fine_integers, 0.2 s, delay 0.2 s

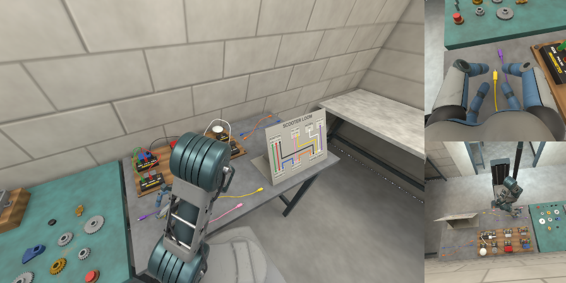R 361 169 909, 17 71 -68, 58 -63 -52, 44, tips 0 -31 158, 32 0 158, 0 32 158, -31 0 158. Base. Head -28 42. Camera 14 124 1555, 65 -34 -67, -46 -89 0
36078,16869,90910,-22843,-6568,-5042,4391,0,-3115,15782,3175,0,15766,0,3176,15768,-3150,0,15764,0,0,0,-4831,7399

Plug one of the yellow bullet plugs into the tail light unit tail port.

36488,18001,88889,-22199,-6320,-5430,3097,0,-2402,15685,2487,0,15667,0,2442,15670,-2461,0,15665,6,0,-1,-4831,7399
